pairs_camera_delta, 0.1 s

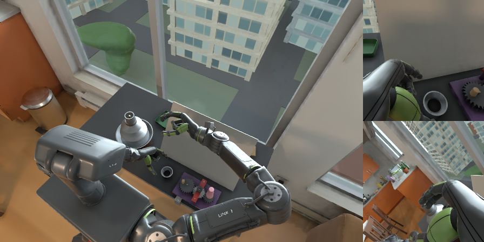R -68 18 928, -98 17 6, -11 -83 55, 50, tips 15 14 124, 24 80 125, 6 79 125, -10 40 66, -21 39 60. L -100 208 1122, 56 72 41, -51 69 -51, 60, tips 15 4 124, 15 -98 126, 6 -44 74, -10 -40 66, -21 -39 59. Base. Camera 1111, 1 -59 -81

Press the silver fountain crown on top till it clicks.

R: position x=+0 y=+0 z=+0 grip=+1 thumb thumb_x=+0 thumb_y=+0 thumb_z=+0 middle middle_x=+0 middle_y=+0 middle_z=+0 ring ring_x=+0 ring_y=+0 ring_z=-1 little little_x=+0 little_y=+0 little_z=+0 | L: position x=+0 y=+0 z=+0 grip=-1 thumb thumb_x=+0 thumb_y=+0 thumb_z=+0 index index_x=+0 index_y=+0 index_z=+0 middle middle_x=+0 middle_y=+0 middle_z=+0 ring ring_x=+0 ring_y=+0 ring_z=+0 little little_x=+0 little_y=+0 little_z=+0 | base forward=+0 left=+0 turn_left=+0.0
